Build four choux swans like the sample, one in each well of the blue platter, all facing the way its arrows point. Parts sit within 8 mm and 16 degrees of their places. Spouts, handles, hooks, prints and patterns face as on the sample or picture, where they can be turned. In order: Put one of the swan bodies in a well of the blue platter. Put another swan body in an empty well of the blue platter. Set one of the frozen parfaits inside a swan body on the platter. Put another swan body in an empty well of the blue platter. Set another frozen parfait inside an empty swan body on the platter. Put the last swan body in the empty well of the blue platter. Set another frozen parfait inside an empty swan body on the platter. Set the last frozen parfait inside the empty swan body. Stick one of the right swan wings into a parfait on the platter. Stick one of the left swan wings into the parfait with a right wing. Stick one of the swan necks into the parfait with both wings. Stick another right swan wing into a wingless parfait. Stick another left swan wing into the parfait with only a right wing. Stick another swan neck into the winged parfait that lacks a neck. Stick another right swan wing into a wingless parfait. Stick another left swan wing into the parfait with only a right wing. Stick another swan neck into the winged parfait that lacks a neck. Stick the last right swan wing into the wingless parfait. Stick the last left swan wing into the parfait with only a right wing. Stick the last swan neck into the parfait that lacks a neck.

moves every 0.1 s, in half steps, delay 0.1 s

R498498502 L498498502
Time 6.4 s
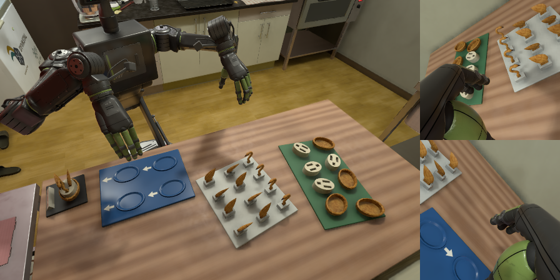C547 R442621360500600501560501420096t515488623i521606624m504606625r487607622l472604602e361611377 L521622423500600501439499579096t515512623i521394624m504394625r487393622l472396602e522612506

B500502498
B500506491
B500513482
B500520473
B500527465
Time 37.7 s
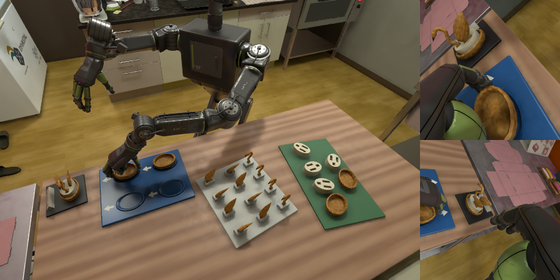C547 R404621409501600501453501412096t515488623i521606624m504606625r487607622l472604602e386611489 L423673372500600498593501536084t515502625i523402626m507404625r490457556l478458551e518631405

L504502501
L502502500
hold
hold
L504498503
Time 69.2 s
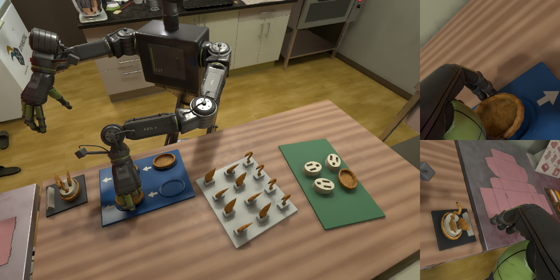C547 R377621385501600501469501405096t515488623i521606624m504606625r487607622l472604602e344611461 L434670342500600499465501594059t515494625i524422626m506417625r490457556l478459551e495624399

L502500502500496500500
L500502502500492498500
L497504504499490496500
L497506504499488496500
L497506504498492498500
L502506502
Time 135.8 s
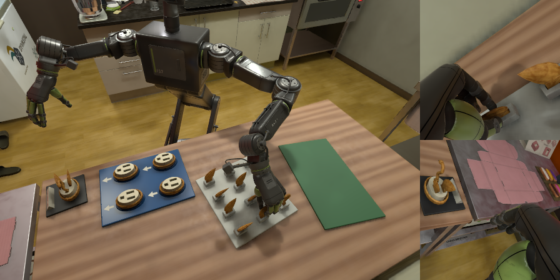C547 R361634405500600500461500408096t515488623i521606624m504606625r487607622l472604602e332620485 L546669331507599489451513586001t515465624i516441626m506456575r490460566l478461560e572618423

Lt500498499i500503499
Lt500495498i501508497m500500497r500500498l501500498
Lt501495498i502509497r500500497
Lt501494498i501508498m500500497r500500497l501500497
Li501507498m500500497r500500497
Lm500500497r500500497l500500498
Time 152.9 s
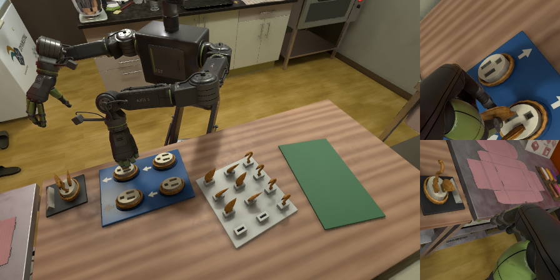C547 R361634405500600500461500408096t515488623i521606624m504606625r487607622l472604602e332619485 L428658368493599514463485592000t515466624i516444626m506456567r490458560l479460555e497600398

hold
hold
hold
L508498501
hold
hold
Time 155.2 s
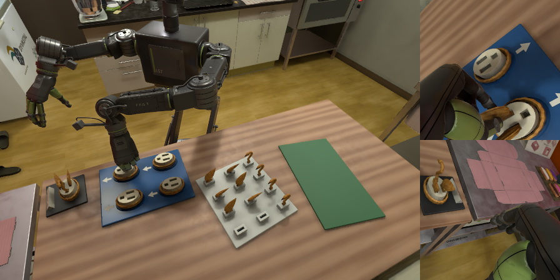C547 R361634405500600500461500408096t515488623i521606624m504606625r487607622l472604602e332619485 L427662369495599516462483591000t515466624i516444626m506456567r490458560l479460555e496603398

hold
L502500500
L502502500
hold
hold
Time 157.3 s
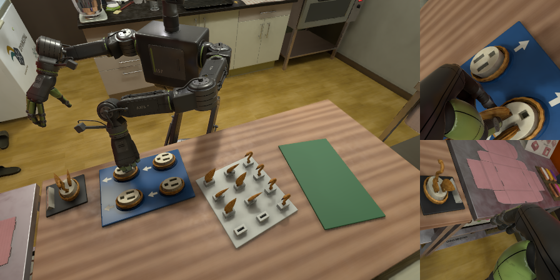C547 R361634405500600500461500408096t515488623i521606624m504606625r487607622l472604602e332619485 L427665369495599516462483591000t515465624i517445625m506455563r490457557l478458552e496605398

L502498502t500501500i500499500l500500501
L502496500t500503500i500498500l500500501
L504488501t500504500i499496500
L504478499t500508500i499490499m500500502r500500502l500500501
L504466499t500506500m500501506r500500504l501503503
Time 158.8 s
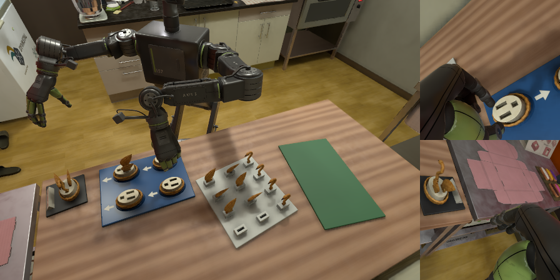C547 R361634405500600500461500408096t515488623i521606624m504606625r487607622l472604602e332619485 L468648360495599512459487590012t515473624i515434625m507457574r490460566l479461559e533596401

L626500480496496497500e590510541
L626500480494498497500e587514547
L626500480494498497500e580518549
L626500478496496497500e574520552
L626500478496496499500e564518552
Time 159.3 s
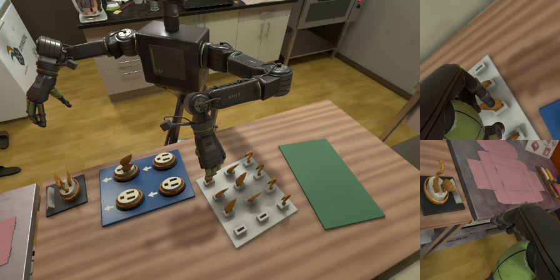C547 R361634405500600500461500408096t515488623i521606624m504606625r487607622l472604602e332619485 L505649353497600508456492589012t515473624i515434625m507457574r490460566l479461559e562601415

L626502480494496497500e557518553
L626500480494496497500
L624502480496496497500
L624504480496496497500
L622504480494498497500
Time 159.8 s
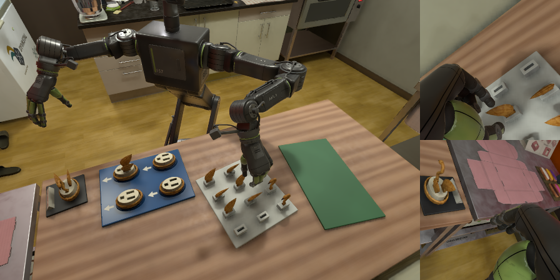C547 R361634405500600500461500408096t515488623i521606624m504606625r487607622l472604602e332619485 L536650347498600505453495588012t515473624i515434625m507457574r490460566l479461559e574605427

L617504481494498499500
L603508484496498499500
L581510489496498497500
L548514493496498497500
L521520498
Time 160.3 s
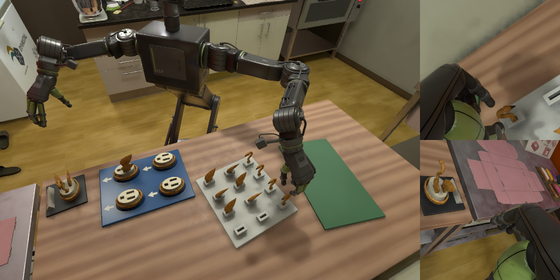C547 R361634405500600500461500408096t515488623i521606624m504606625r487607622l472604602e332619485 L566653342499600501451498587012t515473624i515434625m507457574r490460566l479461559e580609435

L506512501
hold
hold
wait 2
L498498502
L495498503
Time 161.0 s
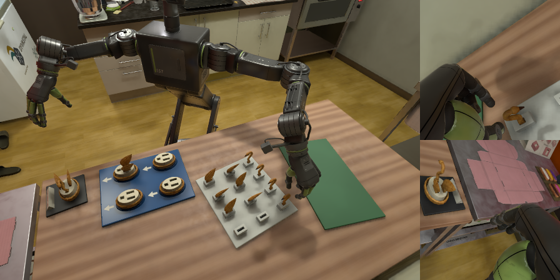C547 R361634405500600500461500408096t515488623i521606624m504606625r487607622l472604602e332619485 L569656341500600501451499587012t515473624i515434625m507457574r490460566l479461559e581610435

L493496505
hold
L498496502
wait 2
L495498503
L493498505
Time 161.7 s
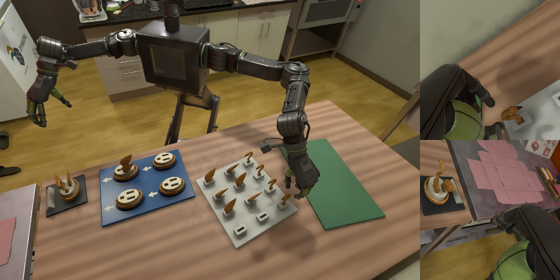C547 R361634405500600500461500408096t515488623i521606624m504606625r487607622l472604602e332619485 L568656341500600501451499587012t515473624i515434625m507457574r490460566l479461559e581610435

L493508503
L495526503
L498530502
L500520502498500500500
L500506502
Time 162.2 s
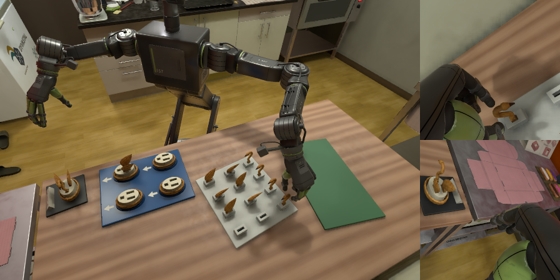C547 R361634405500600500461500408096t515488623i521606624m504606625r487607622l472604602e332619485 L567660341500600501451499587012t515473624i515434625m507457574r490460566l479461559e581611435

L499500504
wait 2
Lt501499500i500501500
Lt500495500i500505500
Lt500495500
Lt500496500i500506500
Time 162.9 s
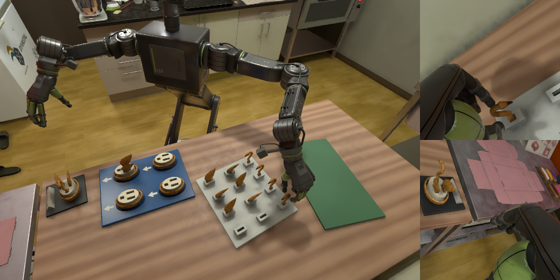C547 R361634405500600500461500408096t515488623i521606624m504606625r487607622l472604602e332619485 L567662341500600500451500587008t515470624i515437626m507457574r490460566l479461559e581611436

Lt500496500i500505500
Lt500496500i501506500
Lt500496500i501506500
Lt500496500i501506500
Lt500498499i500503499
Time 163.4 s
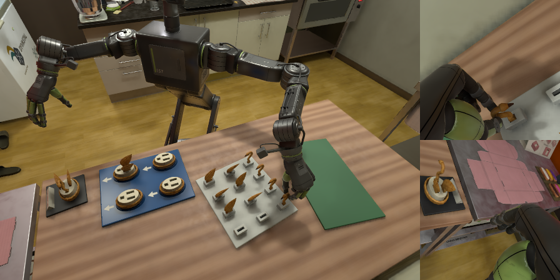C547 R361634405500600500461500408096t515488623i521606624m504606625r487607622l472604602e332619485 L567662341500600500451500587000t515465624i516444626m506457574r490460566l479461559e581611436

Lt501494498i501507497m500500498r500499498l500499499
L500498502t501493497i501507496m500500497r500500497l501500497
Lt501490497i501504498m500500497r500500497l501500497
Lt501491497m500500497r500500497l501500497
Lt501493498m500500497r500500497
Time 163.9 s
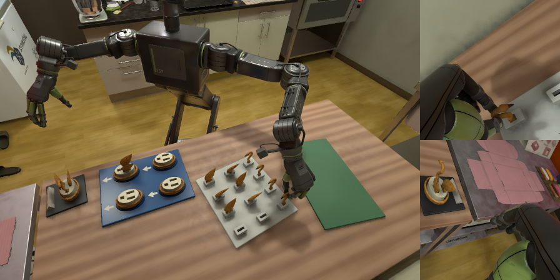C547 R361634405500600500461500408096t515488623i521606624m504606625r487607622l472604602e332619485 L567662341500600500451500587000t515465624i516446626m507457572r490460563l479461557e581611436

Li501507497m500500497r500500497l500500498
hold
L500490502t501495499i501506498m500500497r500499498l500499498
L500478502t501496499i501505498
L497466504t500496499m500499498r499498499l500499499e496490497
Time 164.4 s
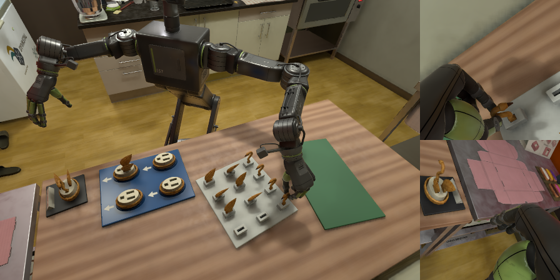C547 R361634405500600500461500408096t515488623i521606624m504606625r487607622l472604602e332619485 L567661341500600500451500587000t515464624i516445625m507457567r490460559l479461554e581611436

L493458505m500499500l500499500e498488498
L474450507i500504499r500499501l500500501e495486493
L449442511t500497499m500500501r500500501
L420438516500502500500
L394444521m500500501r500500501
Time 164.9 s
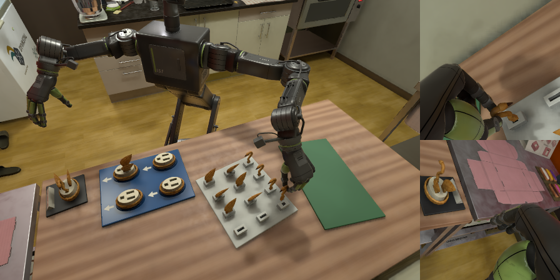C547 R361634405500600500461500408096t515488623i521606624m504606625r487607622l472604602e332619485 L562650342500600500451500587000t515464624i516445626m507456566r490458559l478460554e580608435

L380454523
L376462524500502500500
L375470526e460468454
L375478526502502500500m500501501l501500501
L375482526502502500500
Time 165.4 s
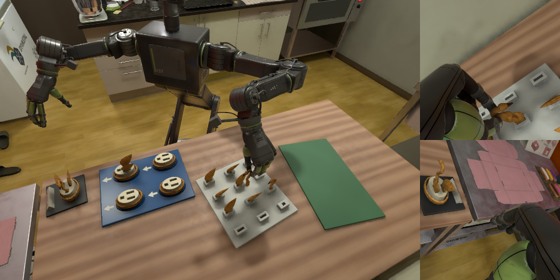C547 R361634405500600500461500408096t515488623i521606624m504606625r487607622l472604602e332619485 L530639348500600499452501588000t515465624i516445626m507456567r490458560l478460554e572602425

L373488525
L373490525500504500500e427470446
L373494525
L373494525
L373498525502502502500
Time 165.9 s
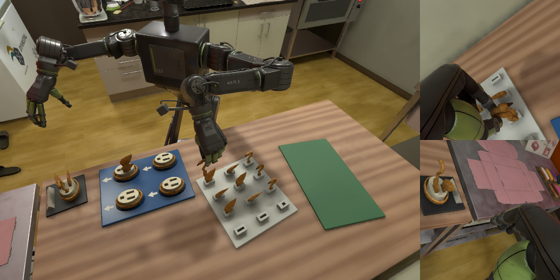C547 R361634405500600500461500408096t515488623i521606624m504606625r487607622l472604602e332619485 L496636355501600499454501589000t515465624i516445626m507457568r490458560l479460555e554594410

L376498524e399480461
L375500526500502500500e394482468
L375498526498504500500e389484475
L375500526
L376498524500502502500
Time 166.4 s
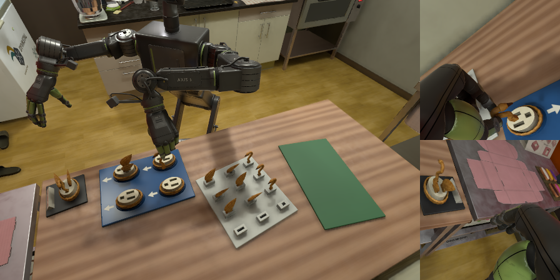C547 R361634405500600500461500408096t515488623i521606624m504606625r487607622l472604602e332619485 L461636362501600499456501590000t515465624i516445626m507457568r490458560l479460555e525589401

L375498526e379482506
L382508525500502502500e381482515
L388522522e389506516
L413542519e410526512
L443554512500502500500
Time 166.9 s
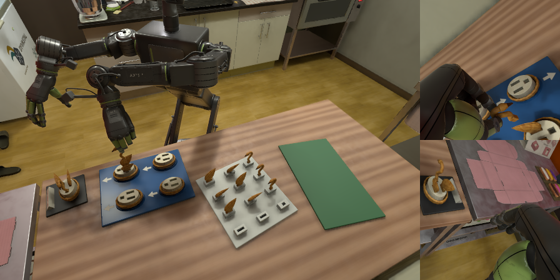C547 R361634405500600499461500408096t515488623i521606624m504606625r487607622l472604602e332619485 L427638368500600499457501590000t515465624i516445626m507457568r490458560l479460555e493588403

L470550507
L491540504
L502522502
L504508503
hold
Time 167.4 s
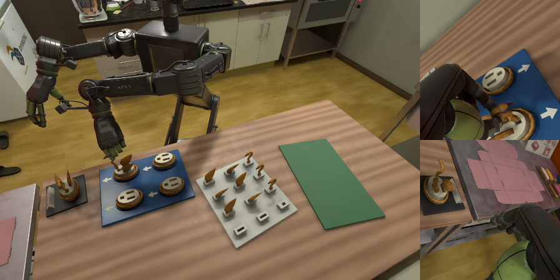C547 R361634405500600500461500408096t515488623i521606624m504606625r487607622l472604602e332619485 L419650370500600499458501591000t515465624i516445626m507457568r490458560l479460555e484595403

hold
hold
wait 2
L506498499
L508498499
L506498501
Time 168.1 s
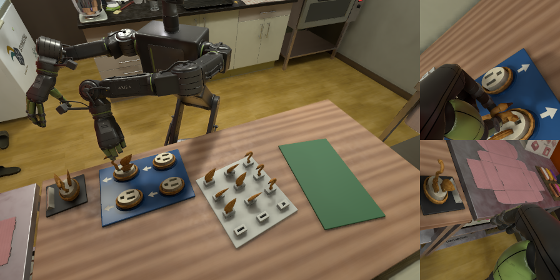C547 R361634405500600500461500408096t515488623i521606624m504606625r487607622l472604602e332619485 L419650370500600499458501591000t515465624i516445626m507457568r490458560l479460555e485595403

hold
hold
L502500500502504500500
L502504498508510501500
L502506498509512504500
L502506498508506503500
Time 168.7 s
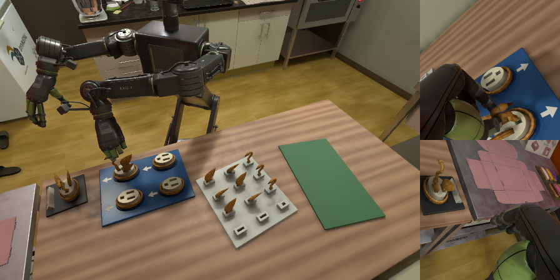C547 R361634405500600500461500408096t515488623i521606624m504606625r487607622l472604602e332619485 L419651370500600502461498592000t515465624i516445626m507457568r490458560l479460555e486595403

L502504500
L502504502
L502504502
L504504503
L504504501
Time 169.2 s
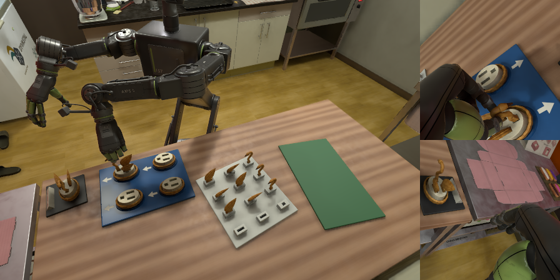C547 R361634405500600500461500408096t515488623i521606624m504606625r487607622l472604602e332619485 L419653370499600505463495593000t515465624i516445626m507457568r490458560l479460555e487597402

hold
L502502500
L502502502
hold
hold
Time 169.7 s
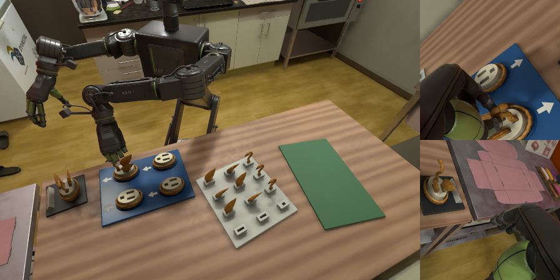C547 R361634405500600500461500408096t515488623i521606624m504606625r487607622l472604602e332619485 L419654370499600505463495593000t515465624i516445626m507457568r490458560l479460555e487597402

L504500503
hold
L502500500
L502500500
hold
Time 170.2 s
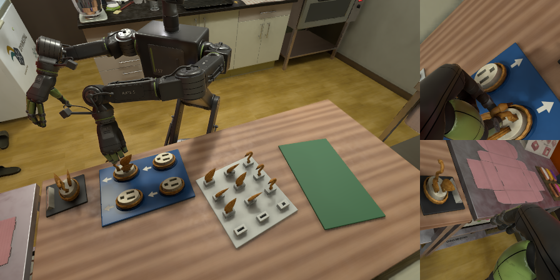C547 R361634405500600500461500408096t515488623i521606624m504606625r487607622l472604602e332619485 L419654370499600505463495593000t515465624i516445626m507457568r490458560l479460555e487597402

hold
Lt501497499i500503499
Lt500499500i500501500
Lt500501500i500499500
L504496501t500503500i500498500
Lt500505500i500496500
L502496502
L502498502t500501500i499495500m500500502r500500502l500500502
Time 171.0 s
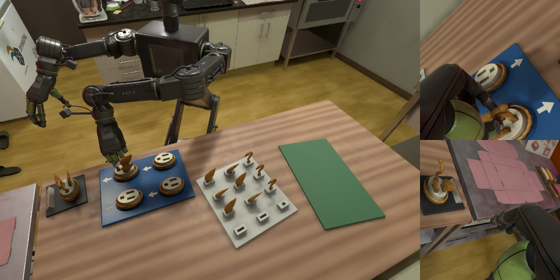C547 R361634405500600500461500408096t515488623i521606624m504606625r487607622l472604602e332619485 L419654370499600505463495593004t515469624i516442626m507457568r490458560l479460555e487597402

Ll500501502
Lm500500502r500500502l500501503
L502496502m500500502r500500502
L502494502m500500502r500500502l500500502
L499484504498490500500m500500502
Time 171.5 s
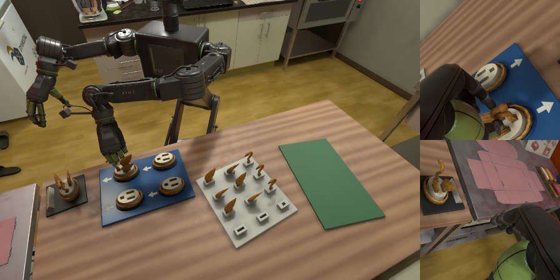C547 R361634405500600500461500408096t515488623i521606624m504606625r487607622l472604602e332619485 L419654370499600505463495593006t515469624i515438626m507457571r490458564l479461558e487597402

L497474504494476499500m499500502r500501501l500500501
L496468501492466497500m499500502r500501501
L496470499492464497500e454506518
L498480500496474499500m500500501r500501501
hold
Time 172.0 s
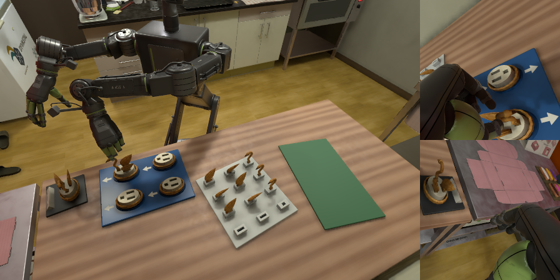C547 R361634405500600500461500408096t515488623i521606624m504606625r487607622l472604602e332619485 L417648370500600500441500580007t515469624i515438626m506457574r490459565l478461559e478597405

L504496501
hold
L502498502t500499501i500503500
L502500502500498500500t500496501i501506500
L502500502500496498500t500495500i501506500
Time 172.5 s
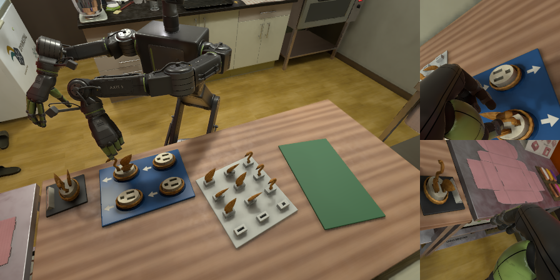C547 R361634405500600500461500408096t515488623i521606624m504606625r487607622l472604602e332619485 L417647370500600500440500580005t515468625i515439626m506457574r490460566l478461559e478597406

Lt500494500i501506500
L502500502t500494500i501506500
L504502503t500495500i500505500
L504504503t500496499
L504506501t500493498i501508498m500500499
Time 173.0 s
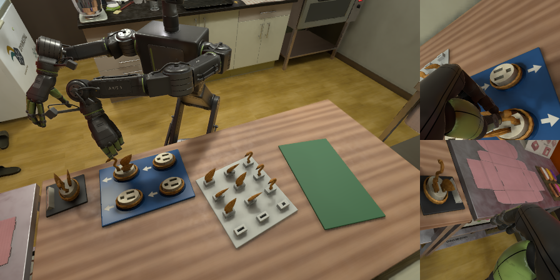C547 R361634405500600500461500408096t515488623i521606624m504606625r487607622l472604602e332619485 L417648370501600500438500579000t515461625i516448626m506457574r490460566l478461559e477597406

L502508500t500494498i501506498m500500497r500500497l501500498
L502508500
L502508502m500500497r500500497l501500497
L504508501t501491497i501509497m500500497r500499498l500499498
L504506501t502484494i503515494m500500497r500499498l500499498
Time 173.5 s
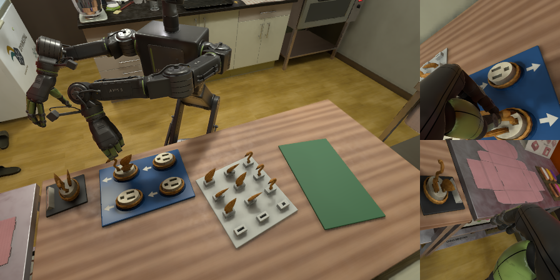C547 R361634405500600500461500408096t515488623i521606624m504606625r487607622l472604602e332619485 L417651370501600500439500579000t515460624i517449625m506457570r490460562l479461556e477599406

L504506501t502482493i503518492m500500497r500500497l500500498
L504506501m500500497r500500497l500499498
L504506501m500500497l500499498
L502506500m500500497r500499497l500499498
L502508500l500499498
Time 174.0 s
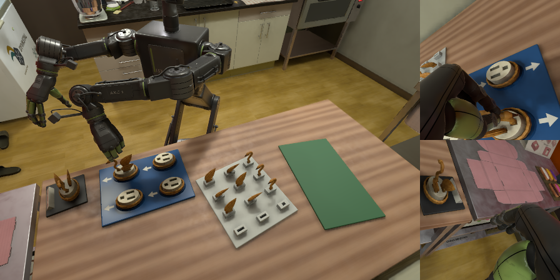C547 R361634405500600500461500408096t515488623i521606624m504606625r487607622l472604602e332619485 L418652369501600500439500579000t514459624i519451625m506456566r490459559l478459553e477600405

L502510502m500499498l500499498
L504510503r499499499
Lm500499499
Lr499499499
Lr500499499
hold
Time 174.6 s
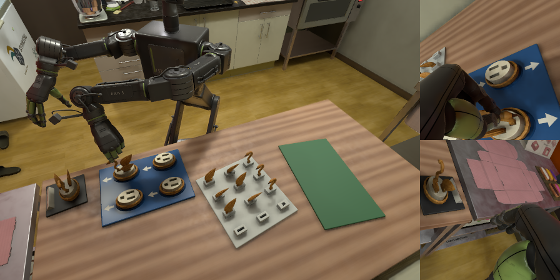C547 R361634405500600500461500408096t515488623i521606624m504606625r487607622l472604602e332619485 L418653369501600500439501579000t514459624i519451625m506455563r490457556l478458551e477601405

hold
L506484501t503484494i501515493
L514464499t503492496i500508496m500501503r500501502l501501502
L547458486498500500500t502504499i499493500m500502507r500502507l501503504
L586466475498502500500t501511500i497486500m500500508r500502505l500501505e580474474
L614480466498504500500i498487501m500500506l500501504e607480471
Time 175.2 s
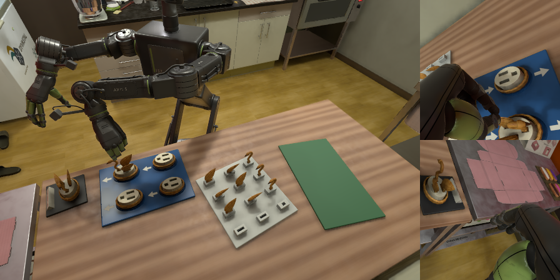C547 R361634405500600500461500408096t515488623i521606624m504606625r487607622l472604602e332619485 L427647366501600499439501579000t515463623i517444625m506457570r490459561l479460555e487596402

L625488462496504499500m500500502r500500502e613474480
L627496462496504497500m500500502r500500502l500500502e611472492
L625498462496504497500m500500502r500500502e610484498
L625502462496506497500r500500502l500500502e611496504
L627504460496506497500r500500502e610504510
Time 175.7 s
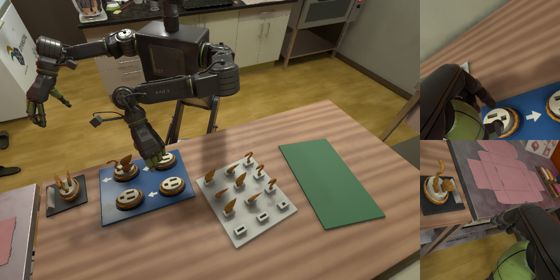C547 R361634405500600500461500408096t515488623i521606624m504606625r487607622l472604602e332619485 L457646356502600496442504582009t515470624i516436626m506456574r490460564l478460558e512591399

L627508462496504497500r500500502e605510517
L627510462496504497500l501501501e601512525
L627512462496506497500e597524528
L625512462494506497500
L623520464496504497500
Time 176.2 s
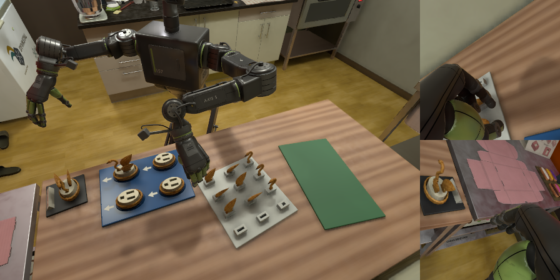C547 R361634405500600500461500408096t515488623i521606624m504606625r487607622l472604602e332619485 L491649345504600493447508584009t515470624i516436626m506456574r490460566l479461560e542594404

L616524465496504497500
L599530469496504497500
L580534476496502497500e536518523
L545536486496502499500
L517530497
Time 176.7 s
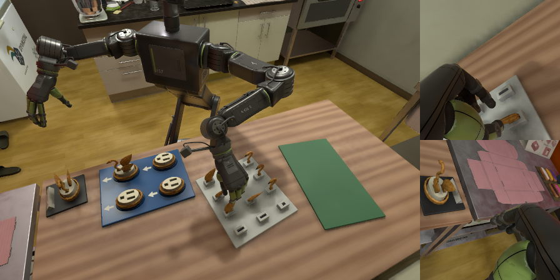C547 R361634405500600500461500408096t515488623i521606624m504606625r487607622l472604602e332619485 L518657336506599490450511586009t515470624i516436626m506456574r490460566l479461560e559602413

L502518502
hold
L500498502
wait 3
L498498502
hold
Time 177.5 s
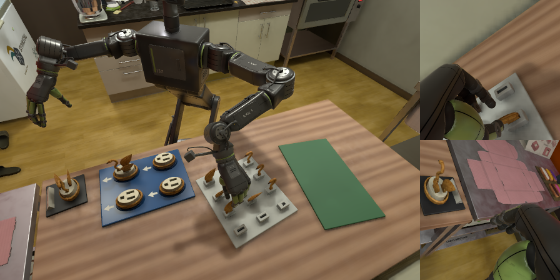C547 R361634405500600500461500408096t515488623i521606624m504606625r487607622l472604602e332619485 L519661335506599489450512586009t515470624i516436626m506456574r490460566l479461560e560603413

hold
hold
L502504502498502498500
L502514502
L502528502
L500536500
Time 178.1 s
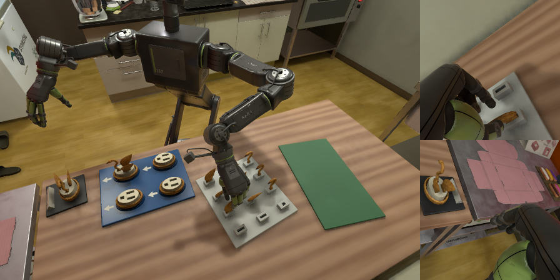C547 R361634405500600500461500408096t515488623i521606624m504606625r487607622l472604602e332619485 L519664335506599489451513586009t515470624i516436626m506456574r490460566l479461560e560604413

L500528500
L500514502
hold
hold
hold
Lt500496501i500507500
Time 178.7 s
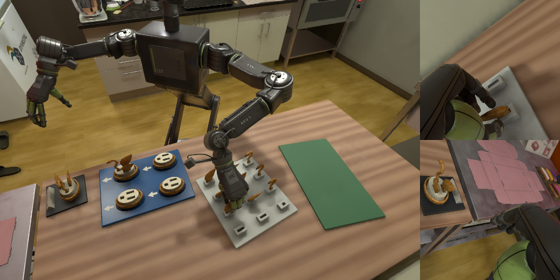C547 R361634405500600500461500408096t515488623i521606624m504606625r487607622l472604602e332619485 L519669335507599489451513586009t515470624i516436626m506456574r490460566l479461560e560607412

hold
Lt500495500i500508499
L502498502t500494499i501507499
Lt500494500i500502500
Lt501497499i501504499
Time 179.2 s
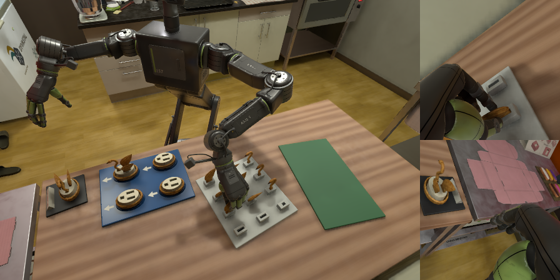C547 R361634405500600500461500408096t515488623i521606624m504606625r487607622l472604602e332619485 L519669335507599489451513586001t515465625i516443626m506456574r490460566l479461560e560607412

Lt501494498i502509497m500500498r500500498l500499498
Lt501494497i502510496m500500497r500500497l501500497
Li501509497m500500497r500500497l501500497
Lt500493498m500500497r500500497l501500497
Li501507498m500500497r500500497
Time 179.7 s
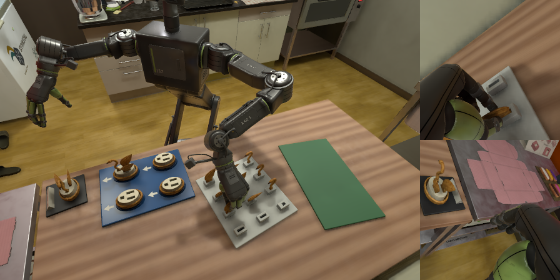C547 R361634405500600500461500408096t515488623i521606624m504606625r487607622l472604602e332619485 L519669335507599489451513586000t515465624i516444626m506456571r490460563l479461557e560607412

Lm500500497r500500497l500500498
hold
L500492502t500494498m500500497r500499498l500499498
L500480502t500495499i501507498
L498470502i501506498l500499499
